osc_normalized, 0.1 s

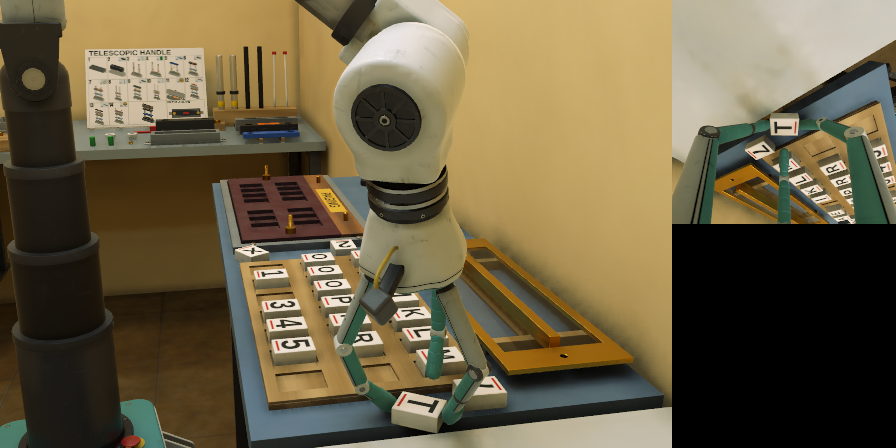R 309 -734 21, 21 23 -95, -31 94 16, 48, tips 0 -30 200, 27 16 200, -26 15 199. Base. Camera 26 -1263 360, 34 90 -29, 94 -35 0

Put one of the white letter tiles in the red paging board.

[0.000, 0.000, 0.000, 0.000, 0.000, 0.000, 0.70, 0.000, 0.000, 0.000, 0.000, 0.000, 0.000, 0.000, 0.000, 0.000, 0.000, 0.000, 0.000]
